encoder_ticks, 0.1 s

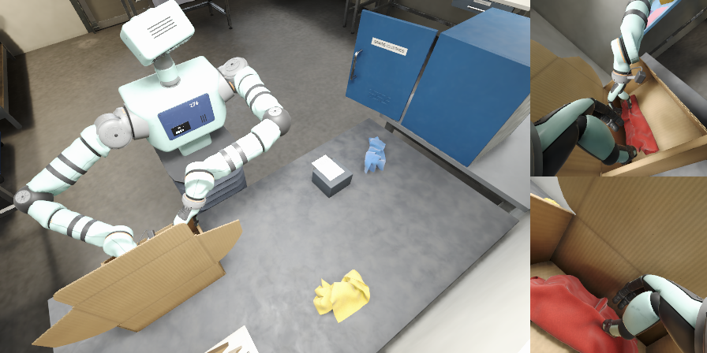R joints 23 80 -41 116 38 -41 80, 475 -334 67, 22 14 -97, 97 2 22, 27, tips 12 19 104, 18 59 105, 3 59 105. L joints 95 18 -76 87 94 -60 37, 416 -182 187, 0 0 -100, -31 95 0, 35, tips 12 -16 104, 18 -63 105, 3 -63 105. Torso joints 295. Base. Camera 884 -138 925, -54 28 -79, 54 84 -7
2307,2958,1580,3372,2480,1576,2955,27,12,19,104,18,59,105,3,59,105,3123,2248,1180,3036,3115,1369,2467,35,12,-16,104,18,-63,105,3,-63,105,295,0,0,2048

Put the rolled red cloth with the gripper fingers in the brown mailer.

2324,2966,1566,3372,2512,1565,2943,33,12,16,104,18,63,105,3,63,105,3123,2248,1180,3036,3115,1369,2467,35,13,-15,104,18,-63,105,3,-63,105,295,0,0,2048
